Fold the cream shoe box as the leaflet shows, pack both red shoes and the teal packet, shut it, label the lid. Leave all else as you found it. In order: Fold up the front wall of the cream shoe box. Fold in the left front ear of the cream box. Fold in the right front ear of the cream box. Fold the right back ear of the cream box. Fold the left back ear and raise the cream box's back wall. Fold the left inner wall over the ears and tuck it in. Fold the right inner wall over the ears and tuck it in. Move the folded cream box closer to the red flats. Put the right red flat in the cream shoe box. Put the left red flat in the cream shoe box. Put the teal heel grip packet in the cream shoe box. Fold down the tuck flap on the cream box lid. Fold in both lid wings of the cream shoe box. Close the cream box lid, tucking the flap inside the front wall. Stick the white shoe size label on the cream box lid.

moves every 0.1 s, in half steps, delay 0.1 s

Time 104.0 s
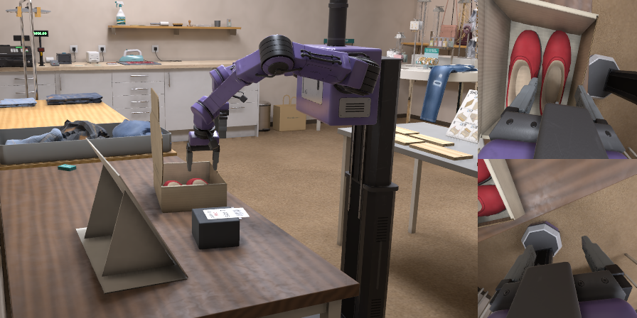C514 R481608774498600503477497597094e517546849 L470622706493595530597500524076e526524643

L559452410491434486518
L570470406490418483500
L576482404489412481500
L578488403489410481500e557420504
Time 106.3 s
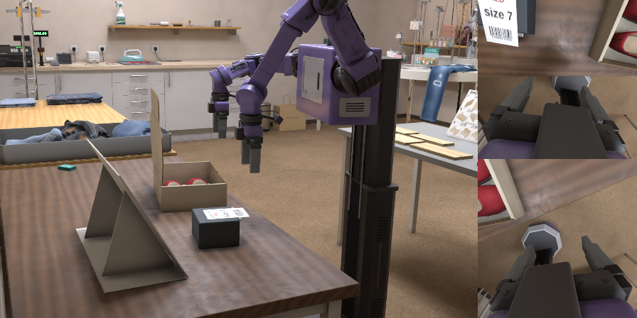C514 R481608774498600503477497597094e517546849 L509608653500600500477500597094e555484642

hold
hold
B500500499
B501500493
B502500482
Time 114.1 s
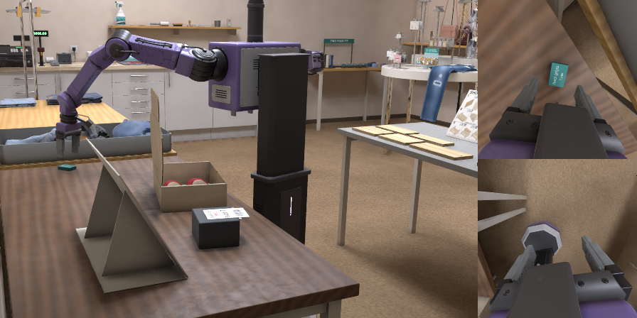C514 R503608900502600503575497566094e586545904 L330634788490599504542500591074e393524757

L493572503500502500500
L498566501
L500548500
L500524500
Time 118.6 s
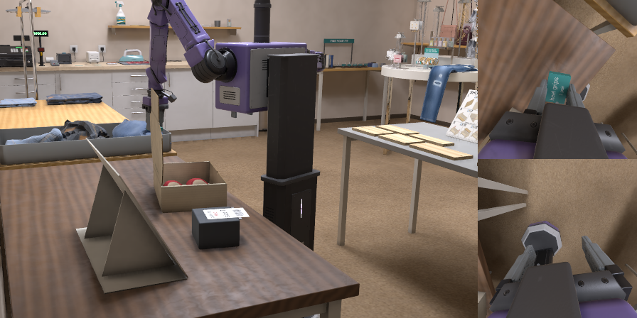C514 R504608889502600502571497571094e586546900 L416609800493600507570500572039e435481761

B436497549
B433497551
B433497552
B434497549
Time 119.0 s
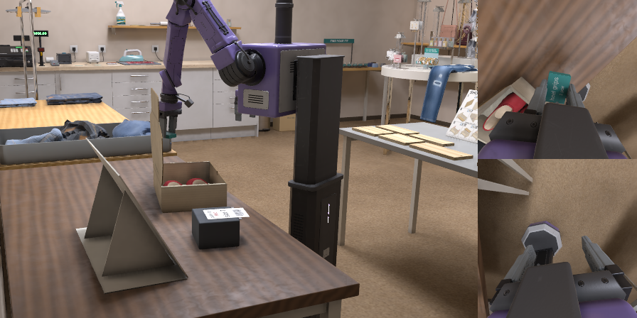C514 R508608866501600503560497580094e587546889 L435609765492599506559500581039e457481731

B439497546
B445498541
B454498534
B464499526
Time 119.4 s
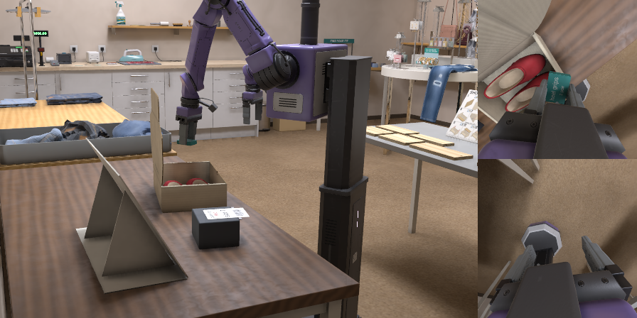C514 R515607846500600503549497587094e591545879 L456608736491599505548500588039e484480705

B477499517
R497504504 L495502504 B489499507
B497499507
B499499515
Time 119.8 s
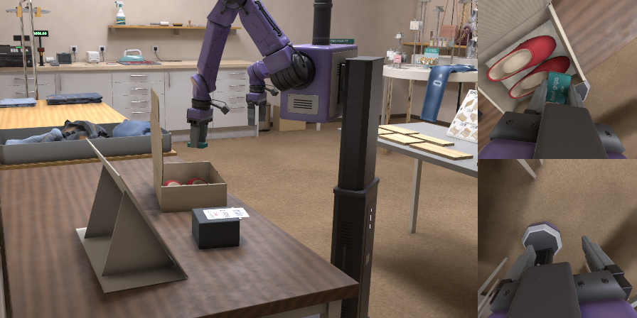C514 R519608839500600503545497589094e593545875 L464608727490599504544500590039e496480695

B498499529
B496499543
R501496493 L503498492 B494499554
B493499562
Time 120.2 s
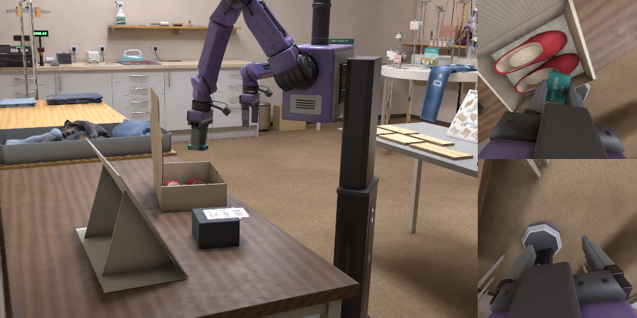C514 R510608833500600503536497593094e584546875 L466608717490599503535501594039e500481689

B492499569
R498500501 B492499575
B492499579
B492499579
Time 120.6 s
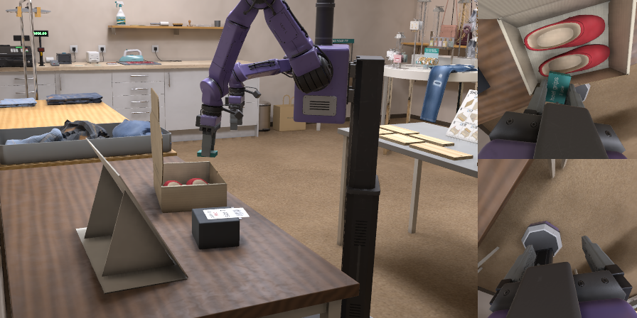C514 R495608816500600503516497599094e560546872 L476608692490599501515500599039e515480672

B492499578
B493499575
B493499569
B494499562
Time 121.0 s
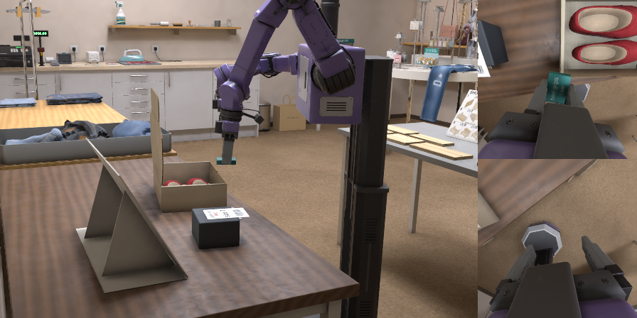C514 R485608796499600503497497600094e533546863 L490608671490599499495500600039e535480658

B495499552
R501500502 B496499541
B497499529
L499500503e501502493 B499499516
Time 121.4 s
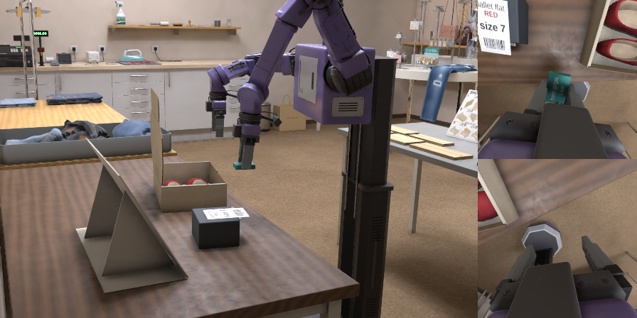C514 R479608778499600503480497598094e517546853 L506608656490599498479500598039e550480651

R500500504 L497500504
L497500504
hold
hold
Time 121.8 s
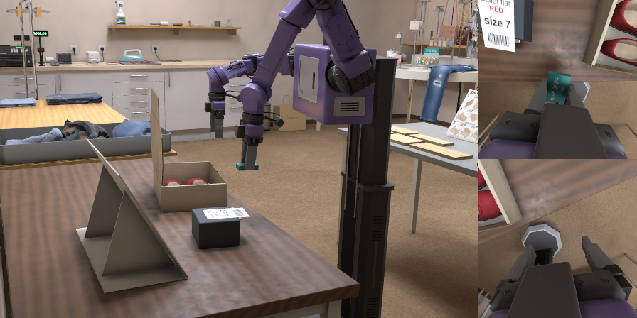C514 R478608777499600503478497598094e514545851 L507608656490599497477500597039e553481649

hold
B500500500
Le508508474
Le516518446
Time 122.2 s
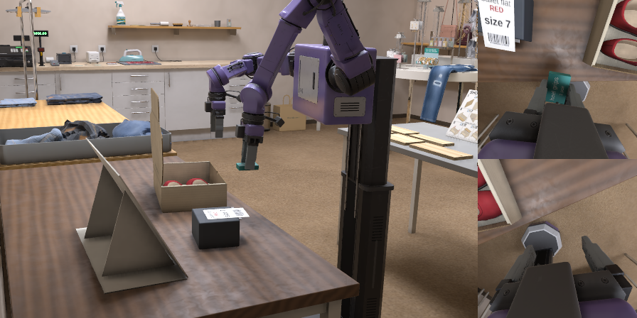C514 R478608777498600503478497598094e514545851 L507608655490599497477500597039e553481649

Le524530420
Le527540409
Le533552402
Le536566399
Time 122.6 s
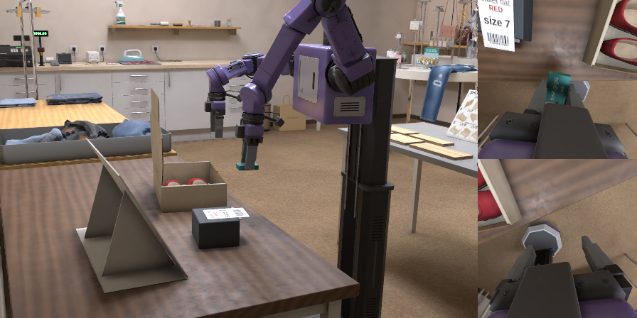C514 R478608777498600503478497598094e514545851 L507608656490600497477500597039e556485638

Le538578399
Le540590403
L500500500e539600410
Le537606420
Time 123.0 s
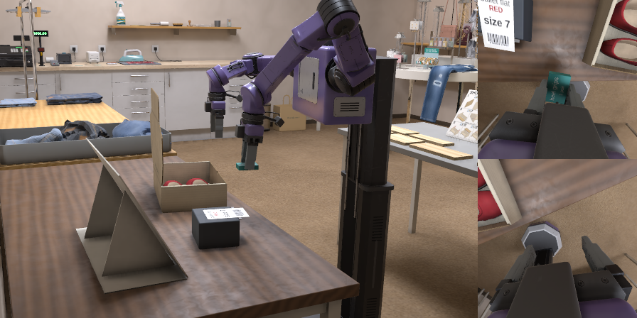C514 R478608777499600503478497598094e514545851 L507608656490599497477500597039e563497621

Le534608433
Le533606444
Le526590461
hold
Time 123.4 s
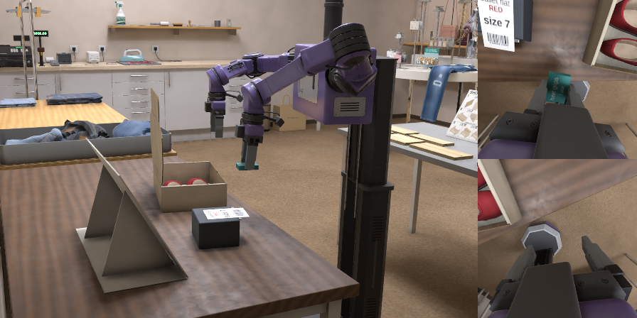C514 R478608777498600503478497598094e514545851 L507608656490599497477500597039e568515608

hold
L500500500
hold
hold
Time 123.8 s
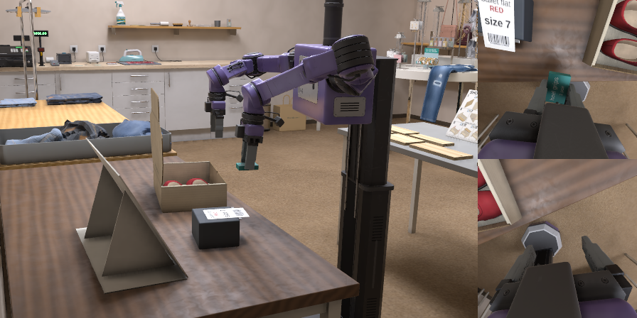C514 R478608777499600503478497598094e514545851 L507608655490599497477500597039e570522606

L494500501
L460504510
L420510523e414480533
L376514537e372480557
L349518550e359494572
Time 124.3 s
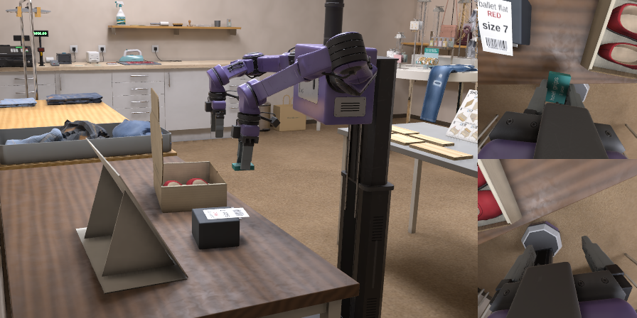C514 R479608777498600503478497598094e514545851 L504609656490599497477500597039e564520608

L337520563e355504590
L340520579e362518602
L355518601e374528612
L374520621502498504500e387534621
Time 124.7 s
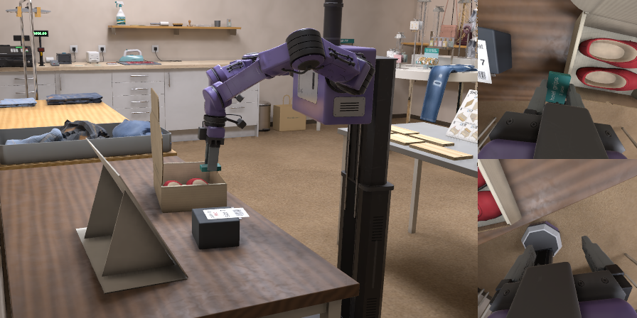C514 R478608777499600503478497598094e514545851 L479612664491600497477501597039e540520622

L392522641e401542627
L408528646e416546634
L424540628e436554622
L442548597e456558599
